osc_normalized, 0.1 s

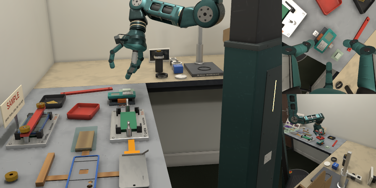R 331 169 132, 30 21 -93, 88 -45 18, 83, tips 0 -50 152, 43 25 153, -43 25 153. Base. Camera -597 905 441, 71 -62 -33, -67 -74 -4

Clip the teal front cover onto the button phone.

[0.001, -0.002, 0.005, 0.004, -0.005, -0.005, -0.13, 0.000, 0.000, 0.000, 0.000, 0.000, 0.000, 0.000, 0.000, 0.000, 0.000, 0.000, 0.000]
